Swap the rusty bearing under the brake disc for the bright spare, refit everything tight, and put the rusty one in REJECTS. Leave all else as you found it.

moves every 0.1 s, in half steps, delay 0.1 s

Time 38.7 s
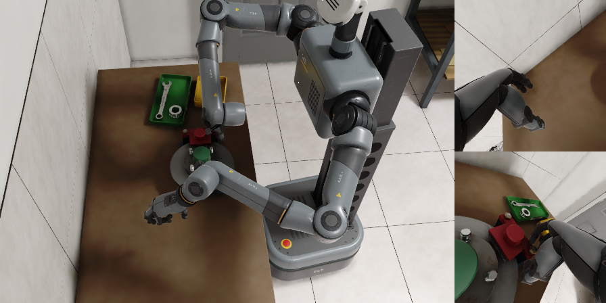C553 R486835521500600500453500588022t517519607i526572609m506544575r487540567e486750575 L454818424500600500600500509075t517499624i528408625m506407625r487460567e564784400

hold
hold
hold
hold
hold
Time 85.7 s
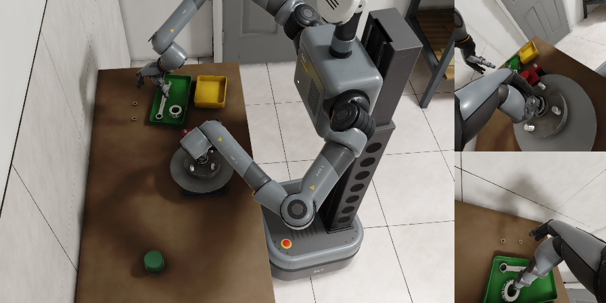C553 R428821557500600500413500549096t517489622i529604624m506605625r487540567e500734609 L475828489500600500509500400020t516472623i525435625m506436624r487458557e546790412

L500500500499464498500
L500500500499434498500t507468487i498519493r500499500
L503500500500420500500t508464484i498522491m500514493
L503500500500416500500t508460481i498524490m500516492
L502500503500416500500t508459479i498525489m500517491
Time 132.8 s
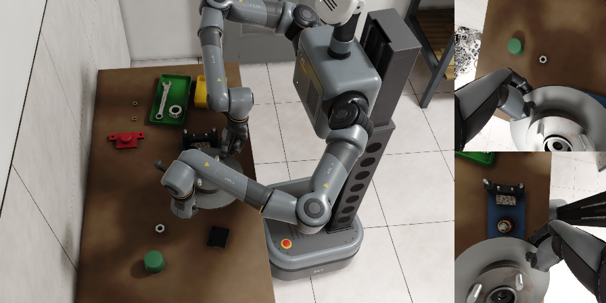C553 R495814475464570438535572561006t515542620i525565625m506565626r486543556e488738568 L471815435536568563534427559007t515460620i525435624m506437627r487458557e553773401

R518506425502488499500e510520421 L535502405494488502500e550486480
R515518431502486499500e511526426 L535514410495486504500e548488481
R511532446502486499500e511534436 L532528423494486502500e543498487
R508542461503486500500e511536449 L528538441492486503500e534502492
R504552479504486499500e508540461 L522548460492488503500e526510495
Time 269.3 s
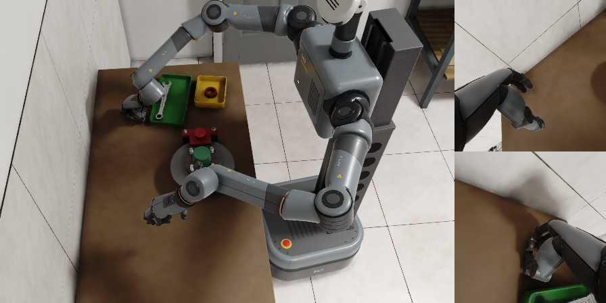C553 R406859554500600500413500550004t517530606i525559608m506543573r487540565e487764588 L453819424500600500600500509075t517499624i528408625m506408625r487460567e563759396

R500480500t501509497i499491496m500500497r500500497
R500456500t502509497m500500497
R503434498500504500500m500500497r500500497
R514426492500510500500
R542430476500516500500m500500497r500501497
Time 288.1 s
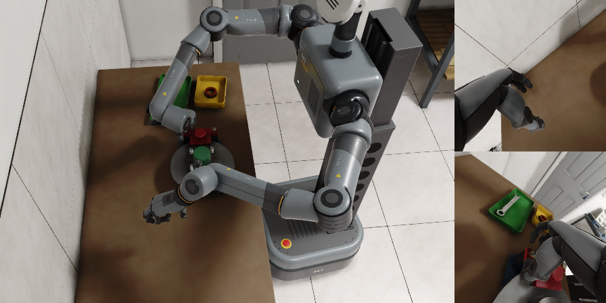C553 R459836518500600500517500598022t518520607i526574609m506544575r487540567e486755567 L453819424500600500600500509075t517499624i528408625m506408625r487460567e562760396

R519500483
R523500485
R518502481i500495500 L500500500
R513504477i500494499
R517504482i499492499
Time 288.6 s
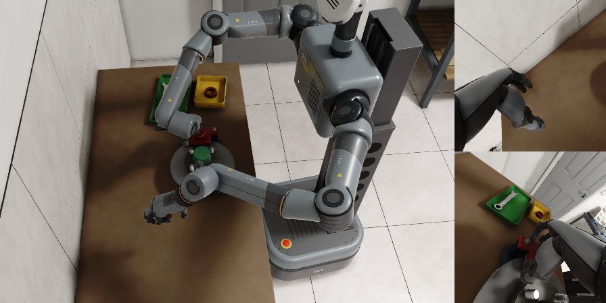C553 R463836513500600500518500598026t517519607i527580610m506544575r487540567e486756562 L453819424500600500600500509075t517499624i528408625m506408625r487460567e563760396

R523504487i499490498
R521506494i500496499
R512506499t498499500i500501500m500499500 L501500502
Rt496498500i500503501
hold
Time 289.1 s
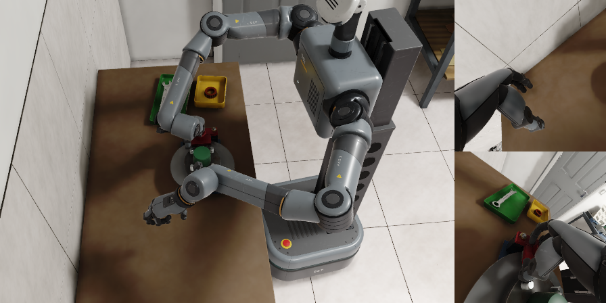C553 R466836511500600500518500598021t520520607i526572608m506544575r487540567e486756561 L453819424500600500600500509075t517499624i528408625m506408625r487460567e563760396

R505508504t495498500 L500498500
R489508539t494498500e497488532
R472508575t494497500
R468506570t499499500
R479502541t502500500
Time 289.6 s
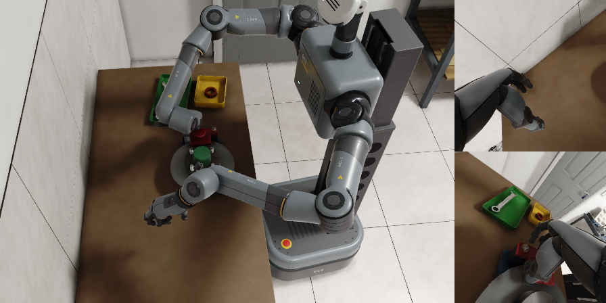C553 R462836521500600500517500598024t515518608i526574609m506543575r487540567e485754567 L454819423500600500600500509075t517499624i528408625m506408625r487460567e563760396

R484500522 L498500501
R484500515t503502500
R482502519t504503499
R481502525t505504499
R474504525t506504498
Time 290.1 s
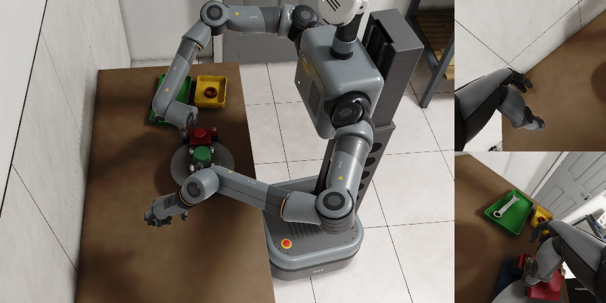C553 R459836524500600499516501599027t514515609i526574609m506543575r487540567e485753572 L454819423500600501600500509075t517499624i528408625m506408625r487460567e563760396

R473506518t507506498
R494506479t507508497 L498500507
R521498429t500502499
R529496430t498499500 L504500495
R526498458t497498501 L506500488
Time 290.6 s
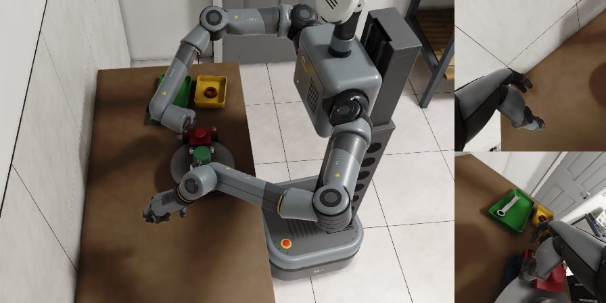C553 R458836518500600500517500598021t520520607i526574609m506543575r487540567e486755567 L452819425500600500600500508075t517499624i528408625m506408625r487460567e562760396

R520500480 L504500495
R519500485
R518502481i500495499
R515504476i500494499
R517502479i500493499
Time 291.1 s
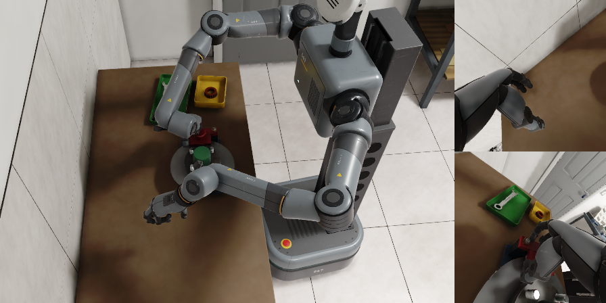C553 R463836513500600500518500598026t517519608i527579610m506543575r487540567e486755562 L453819424500600500600500509075t517499624i528408625m506408625r487460567e563760396

R520502493i499491498
R495506529i500495499
R468506560i500501500 L500500503
R469506552m500501501
R472502529i501506502
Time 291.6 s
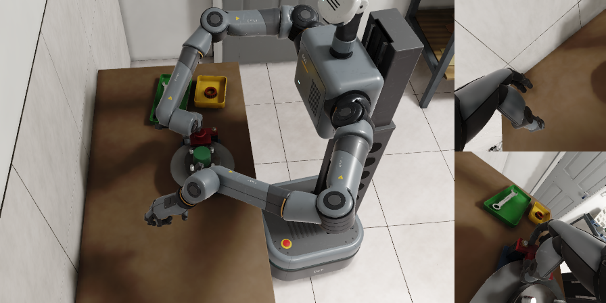C553 R464836516501600500517500599020t518519608i526568607m506543574r487540567e485755565 L454819423500600501600500509075t517499624i528408625m506408625r487460567e563760396

R493502508 L494500505
hold
R503498498501498502500t500503500i500497500
R503496498500492500500t500505500i500495500 L503500498
R500496500500484500500i500495500 L502500499
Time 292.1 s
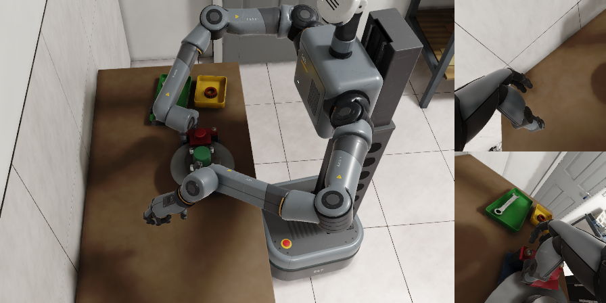C553 R461836520500600500516500599022t517520608i526573609m506544575r487540567e485754568 L453819424500600500600500509075t517499624i528408625m506408625r487460567e563760396

R498498501500480500500i500495500
R500502500500482500500t500502500i500495500
R500504500500488500500i500495500
R498506501t500502500i500495500
Rt500503500i500495500
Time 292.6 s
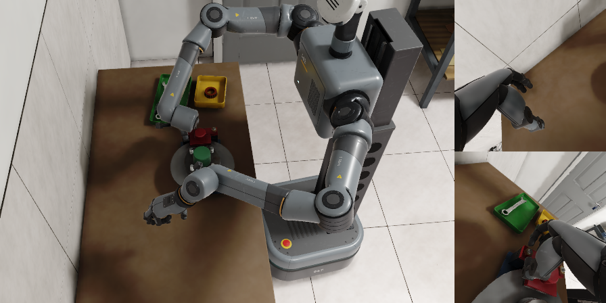C553 R460836520500600500502500600013t518524608i526565609m506544575r487540567e485752568 L453819424500600500600500509075t517499624i528408625m506408625r487460567e563760396

Rt500504500i500495500
Rt500504500i500495500
Rt500504500i500495500
Ri500500499
R502500499t500499499i500498499
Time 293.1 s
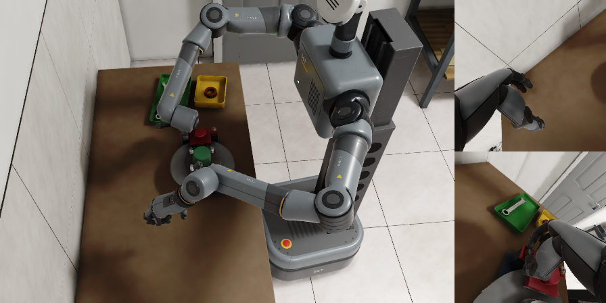C553 R460837520500600500502500600006t518529608i525559610m506544575r487540567e485753568 L453819424500600500600500509075t517499624i528408625m506408625r487460567e563760396

Rt500506496i499492495m500500498r500500499
Rt502514493i499484491m500500497r500500497
Rt502519491i498481487
Rm500500497r500500497
R502500499500504500500t503519491i499480487m500500497r500500497
R502500499500524500500m500500497r500500497
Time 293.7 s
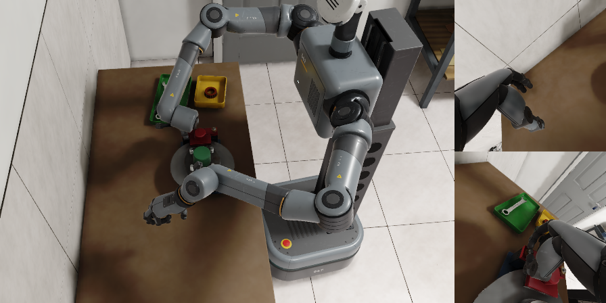C553 R460837520500600500502500600003t517531607i525558609m506544572r487541564e485753568 L453819424500600500600500509075t517499624i528408625m506408625r487460567e563760396

R503500498500544500500m500500497r500500497
R503500498500552500500m500500497r500500497
R503500498500554500500
R504502495500556500500i498480485m500500497r500501497
R504502495500554500500
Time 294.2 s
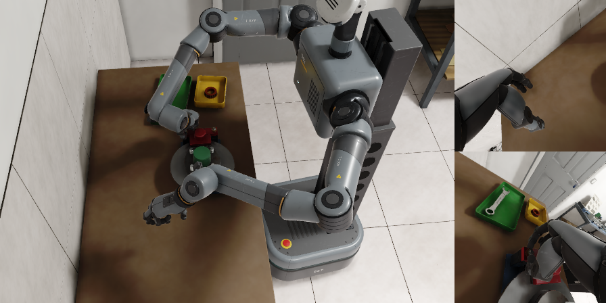C553 R460837520500600500538500592003t514531607i525558610m506544567r487541559e485757567 L453819424500600500600500509075t517499624i528408625m506408625r487460567e563760396

R505502496500534500500
Rt509518490m500501498r500501499
hold
R506500495500502500500
hold
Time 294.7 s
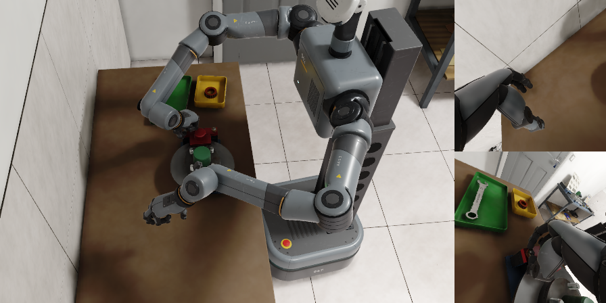C553 R460837520500600500560500580003t511532607i525558610m506545564r486542557e485760568 L453819424500600500600500509075t517499624i528408625m506408625r487460567e563760396

Rt511519490m500500499r500501500
Rt509514493i499484489
Rt503505498i499494497m500499500r500499500
R506496495t500499500i500501500m500500501r500499500
R505494496t499498500
R502490496i500502500
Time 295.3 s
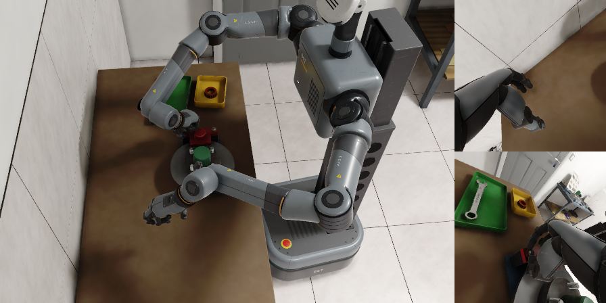C553 R460837520500600500560500580003t512531607i525558610m506545564r487542557e485760568 L453819424500600500600500509075t517499624i528408625m506408625r487460567e563760396

R502474499t499497500i500502500
R500456500500498500500t501494500i501507499m500500501r500500502e501464504
R497450502500488500500t504492500i501510499m500499505r500499505e502448499
R496452508500474500500t505495500i501508499m500500506r500498506e503442498
R490454523500456500500m500500506r500498506e506436508
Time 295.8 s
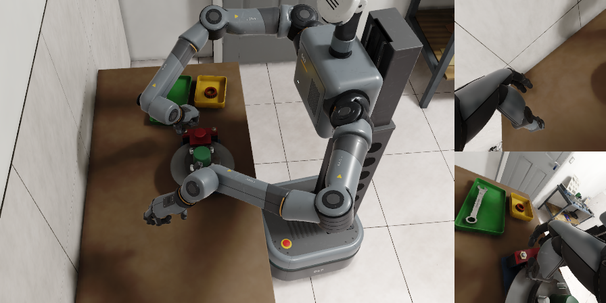C553 R460828519500600500557500582013t512525607i526566610m506545566r487542558e485753568 L453819424500600500600500509075t517499624i528408625m506408625r487460567e563760396

R482456542500440500500t503500501m500500505r500499505e509436528
R471458565500432500500i500499500m500499504r500500504
R463460584502428499500i500499500m500499503
R463466584502432499500
R469474572500438500500m500500501
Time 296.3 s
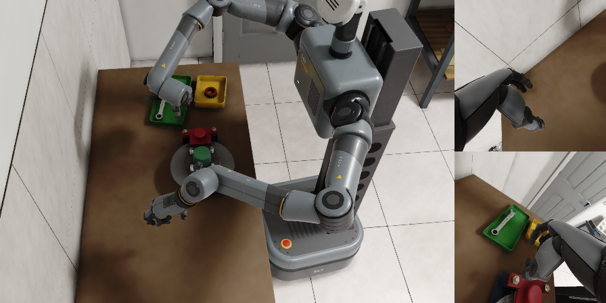C553 R454816533500600500505500600017t517523608i526569609m506544574r487540566e489736580 L453819424500600500600500509075t517499624i528408625m506408625r487460567e563760396

R475480557500448500500
R480482543502458499500
R484488532502470499500
R490492520501482502500
R497496510501492502500
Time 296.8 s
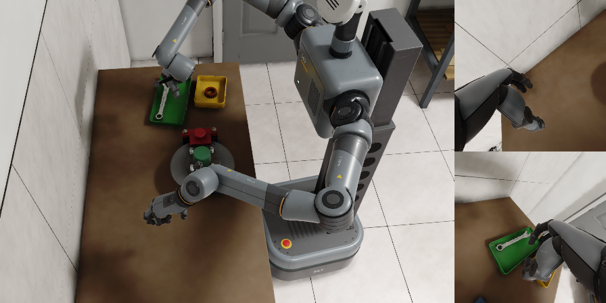C553 R448811547500600500463500593016t517523608i526569609m506544575r487540566e495729596 L453819424500600500600500509075t517499624i528408625m506408625r487460567e563760396

hold
R500500500500500500500
hold
hold
hold
